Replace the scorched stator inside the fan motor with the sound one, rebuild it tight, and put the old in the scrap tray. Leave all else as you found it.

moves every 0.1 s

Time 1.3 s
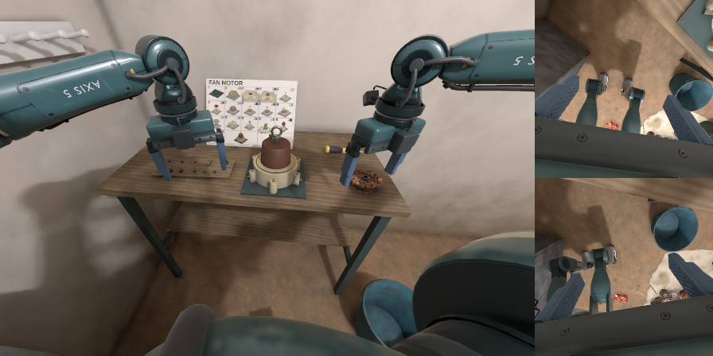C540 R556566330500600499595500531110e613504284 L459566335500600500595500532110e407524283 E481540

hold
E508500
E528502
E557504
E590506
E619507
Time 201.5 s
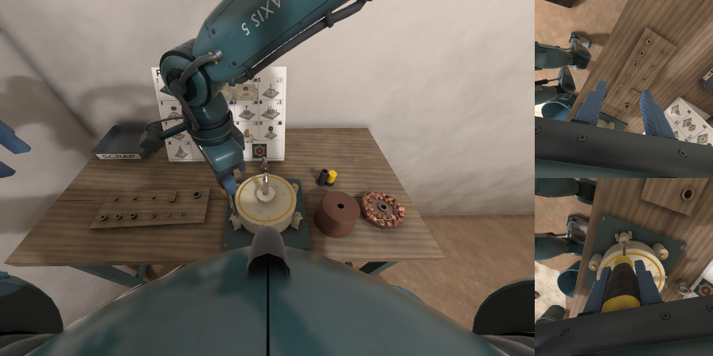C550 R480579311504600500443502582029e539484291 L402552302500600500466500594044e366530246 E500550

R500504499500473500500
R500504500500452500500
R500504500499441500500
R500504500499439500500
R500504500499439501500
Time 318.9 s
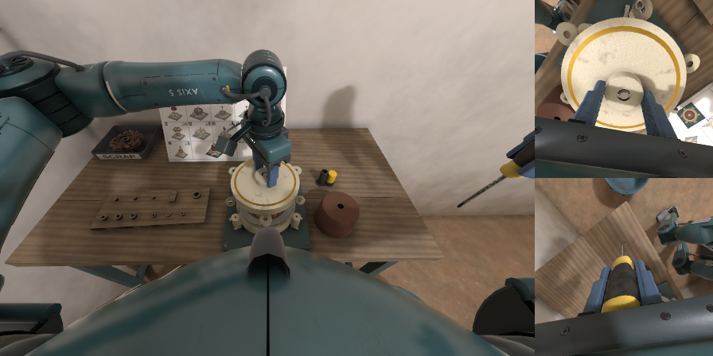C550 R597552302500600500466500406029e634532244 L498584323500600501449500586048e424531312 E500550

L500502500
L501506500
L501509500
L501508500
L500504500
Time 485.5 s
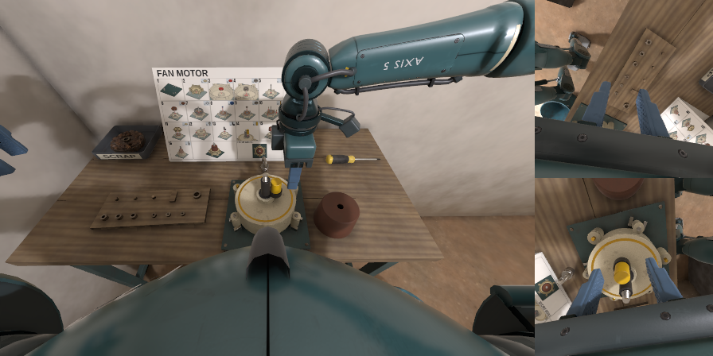C550 R516582320503600500503500400060e588512304 L402551302500600500466500594035e366529245 E500550

R551520492500500500540
R551519492500500499540
R550520492500501499532e540512473
R544527493e534514475
R534532495e524517482
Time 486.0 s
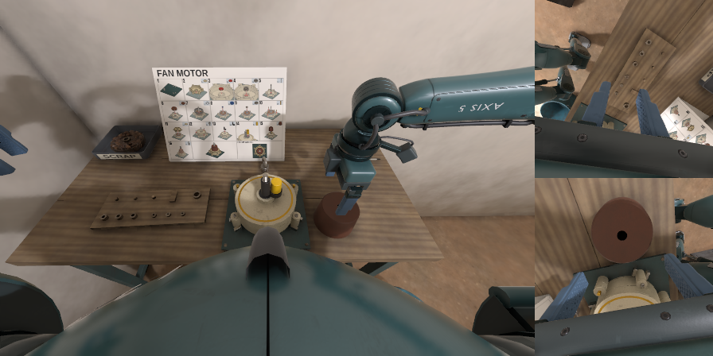C550 R542593316502600500502500400105e610519291 L402551302500600500466500594035e366529245 E500550

R519523497e512512491
hold
hold
hold
R501510501
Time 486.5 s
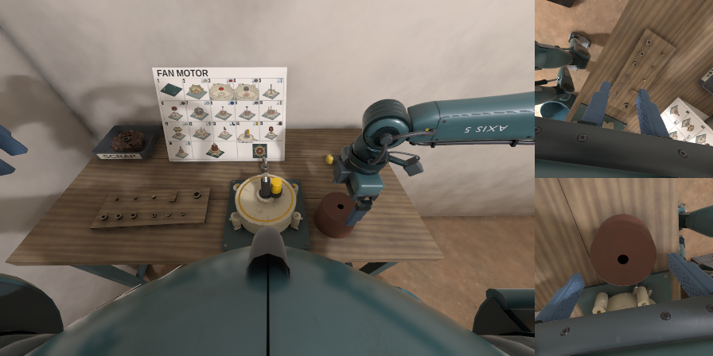C550 R547598315503600500502500400110e613522288 L402551302500600500466500594035e366529245 E500550

R502521501
R501525500
R500523500
R500518500
R500512500
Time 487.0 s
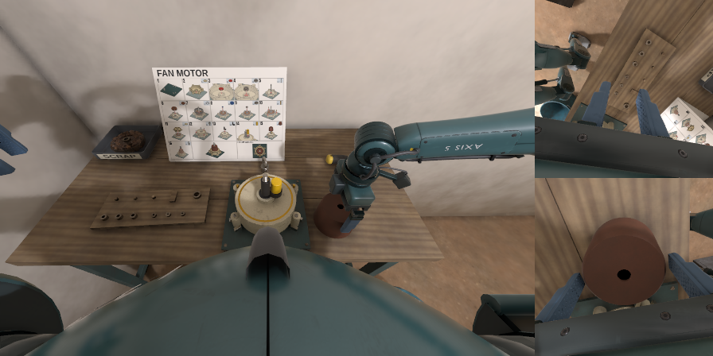C550 R547609315503600500502500400110e612527291 L402551302500600500466500594035e366529245 E500550

R500506500
hold
hold
R500500500500500500460
R500500500500500500460
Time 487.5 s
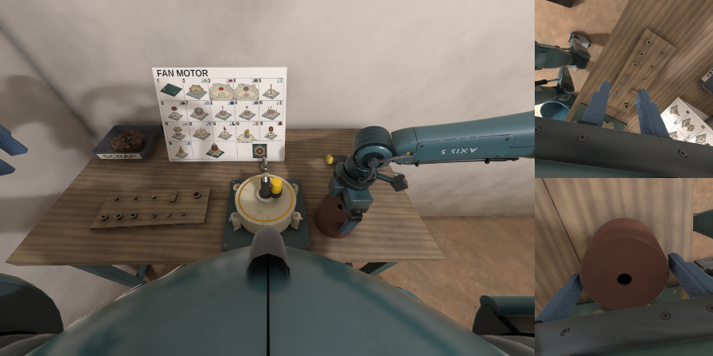C550 R547611316503600500502500400107e612528291 L402551302500600500466500594035e366529245 E500550

R500500500500500500460
R500500500500500500490
R500500500500500500490
R500500500500500500490
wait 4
R500479500
R500458500e504478491
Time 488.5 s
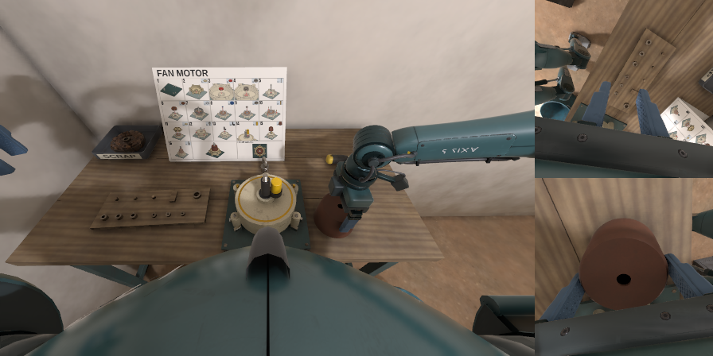C550 R547608315503600500502500400101e612527290 L402551302500600500466500594035e366529245 E500550

R500447500
R500448499
R499449500500499500500
R497450502
R491451505
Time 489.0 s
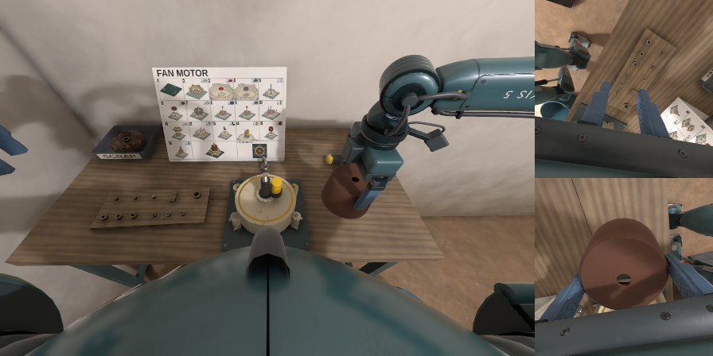C550 R547581316503600500503500400101e614516285 L402551302500600500466500594035e366529245 E500550

R484454509e485476506
R474462515e475476514
R466471519e467480521
R460483523e462486525
R457492525
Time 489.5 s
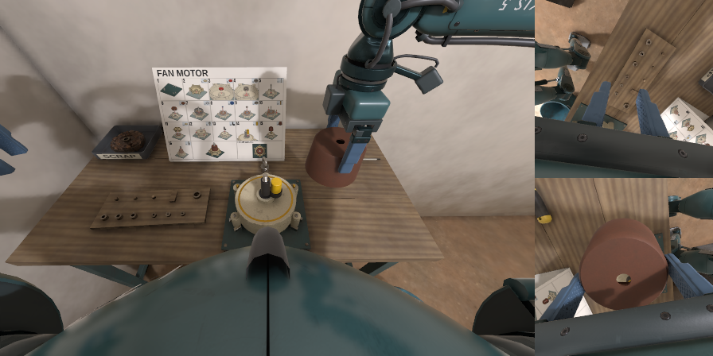C550 R532563324503600500502500400101e600505293 L402551302500600500466500594035e366529245 E500550

R456498525
R456500525
R460509523
R467516519
R481513512
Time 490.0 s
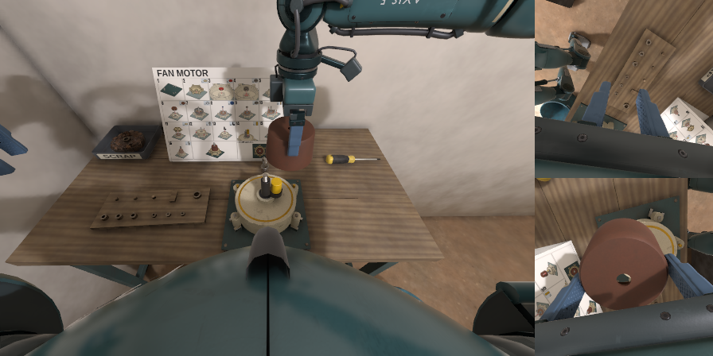C550 R511566335503600500503500400101e579506305 L402551302500600500466500594035e366529245 E500550

hold
hold
hold
R500501500
hold
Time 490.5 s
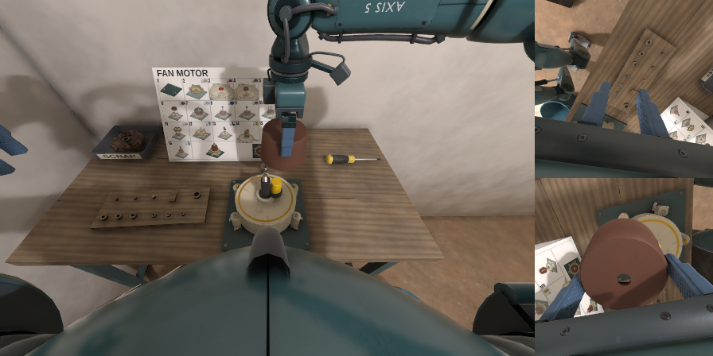C550 R509567336503600500503500400101e577507305 L402551302500600500466500594035e366529245 E500550

R497500495
R491500488
R486499482
R484500479
R484500479499500500500e491493499
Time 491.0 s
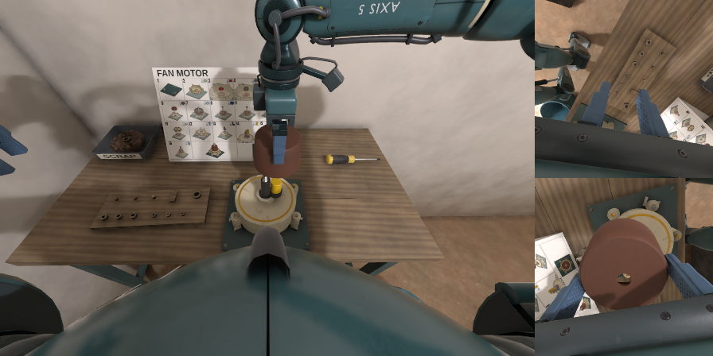C550 R504567330503600501503501400101e575506306 L402551302500600500466500594035e366529245 E500550

R485500480
R487504483
R490513488
R495522493
R498528497
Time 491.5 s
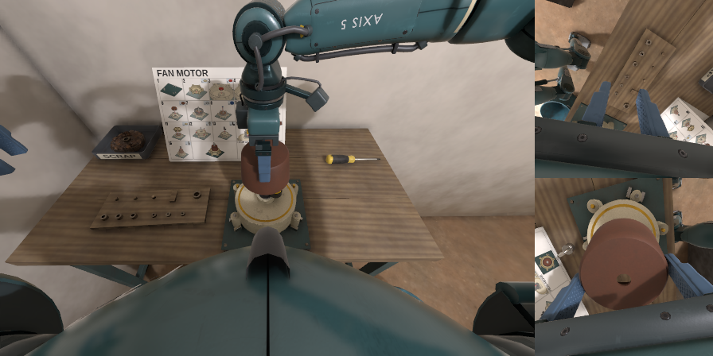C550 R498571323503600500503500400101e571505307 L402551302500600500466500594035e366529245 E500550

R500530499
R500529500
R500524500
R500517500
R500511500
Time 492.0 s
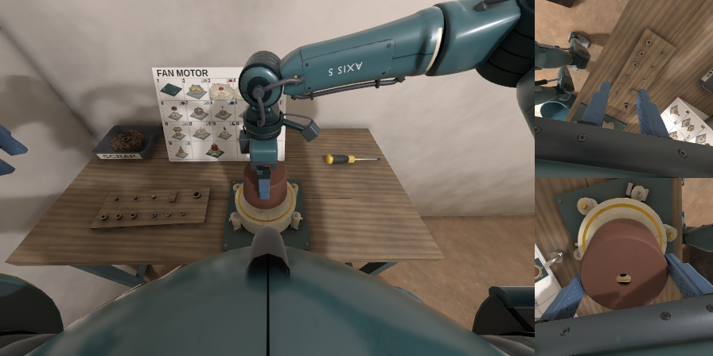C550 R498585322503600500503500400101e570512309 L402551302500600500466500594035e366529245 E500550

R500509500
R500506500
R500503500
hold
hold
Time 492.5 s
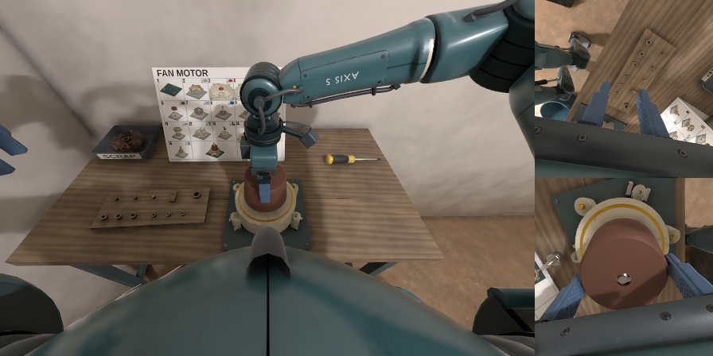C550 R498588322503600500503500400101e569513310 L402551302500600500466500594035e366529245 E500550

hold
R500502500
R500505500
R500507500
R500507500
R500507500
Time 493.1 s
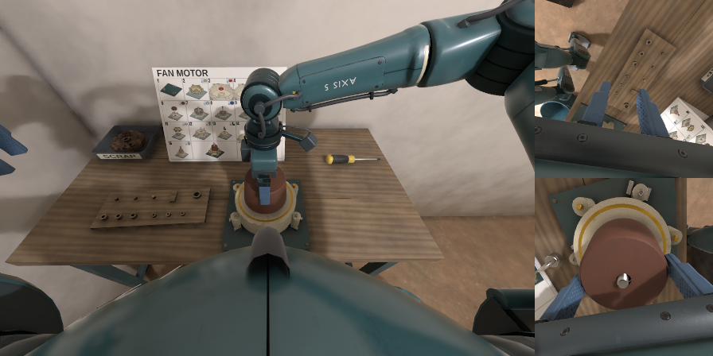C550 R498591322503600500503500400101e569514310 L402551302500600500466500594035e366529245 E500550

R500506500
hold
R500501500
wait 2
R500501500500500500510
hold
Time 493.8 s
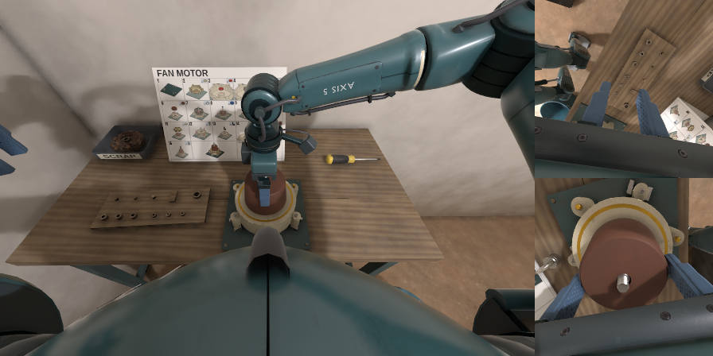C550 R498592322503600500503500400104e569515310 L402551302500600500466500594035e366529245 E500550

hold
hold
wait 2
R500478500e502485495 L517508511500507500500
R503457500 L535516523500515500500
R516453497500502500500 L544520528500518500500
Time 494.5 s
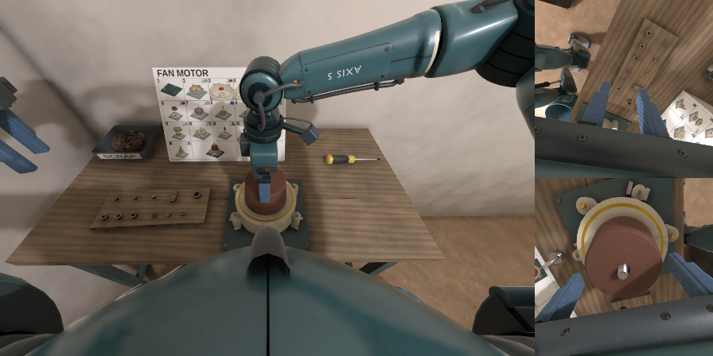C550 R499584322503600501503501400110e570510309 L409555306500600500475500597035e367525250 E500550

R532465493500504500500 L544520528500518500500
R544475490500505501500 L544520527500518500500
R551483489500505501500 L544520527500519500500e520479540
R554487489499506500500 L544520528500519499500e523481540
R555488489499506500500 L543520528501518499500
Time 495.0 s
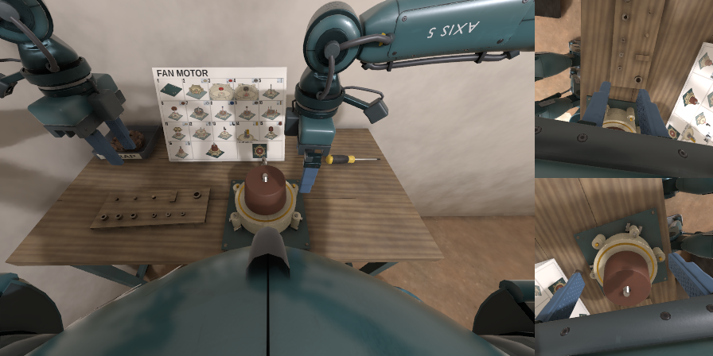C550 R518571318502600501495501400110e593505298 L429564319500600499504501600035e376514271 E500550

R554487488500506500500 L543520528501518499500
R554487488500506500500e546505462 L543520528500518500500
R554487489500506499500e543507459 L544520528500518500500
R554488489500505500500e538512458 L544520528501518499500
R554488489499505500500 L543520528501518499500
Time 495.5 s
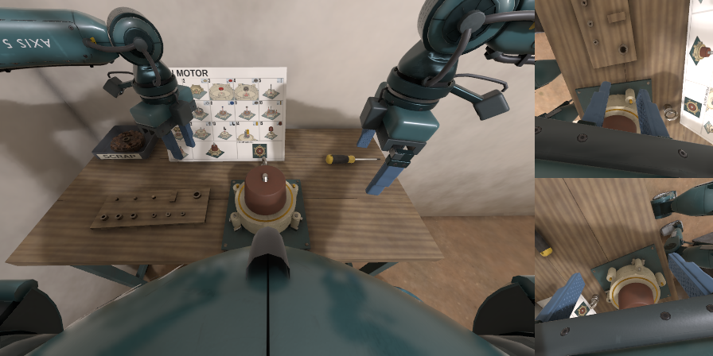C550 R549564312501600501483501401110e617509277 L453575335500600499539501592035e393512292 E500550

R554487489499506500500 L543520528500518500500
R555487489500506499500 L544520528500518500500
R555487489500506499500 L543520527501518499500
R555487489500506500500 L543519527501518499500e545513524
R555487490500506500500 L543519528501518500500e548514521
